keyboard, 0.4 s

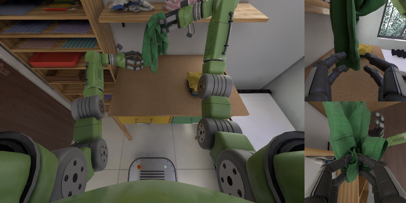R 45 248 600, -85 41 33, -36 0 -93, 1, tips 19 -11 144, 18 6 143, -18 9 145, -18 -8 144. L -70 433 572, 94 22 25, 26 -1 -97, 44, tips 19 30 147, 18 -30 146, -18 -30 147, -18 30 146. Base. Head 0 57. Camera 1501, 0 84 54, 100 0 0

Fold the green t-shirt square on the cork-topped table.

R> x1 L> d16 r5 s2 e2
